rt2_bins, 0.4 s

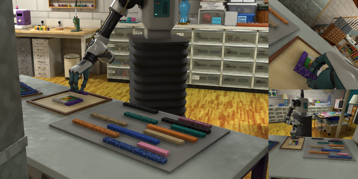R 391 -452 890, 12 -13 -98, 67 -72 17, 18, tips 15 30 124, 24 62 125, 6 63 125, -10 41 58, -22 41 52. Base. Camera 1923 -396 1316, -95 13 -27, 13 99 0

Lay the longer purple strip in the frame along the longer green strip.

0 126 128 127 128 128 128 246 128 128 128 128 128 128 128 128 128 128 128 128 128 128 128 128 128 128
